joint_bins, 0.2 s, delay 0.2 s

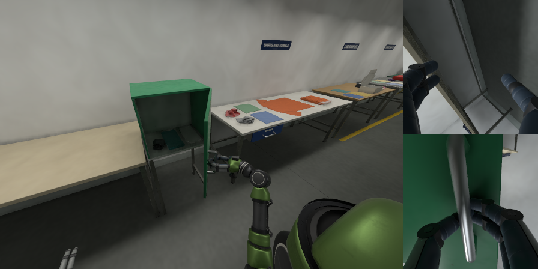R joints 35 4 127 61 -62 -132, 550 -280 1031, 57 82 -2, -82 57 0, 0, tips 0 -5 144, 12 5 146, -12 5 146. L joints 22 -8 109 -15 -75 -25, 534 417 697, 84 22 -49, -54 35 -77, 91, tips 0 54 146, 12 -54 147, -12 -53 147. Torso joints 472. Base. Head -24 32. Camera 114 -37 1500, 77 -35 -53, -41 -91 0

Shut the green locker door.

107 125 130 96 146 147 0 128 128 128 128 128 128 128 128 128 128 128 128 128 128 128 183 128 128 128 128 128 128 128 128 128 128 128 128 128 128 128
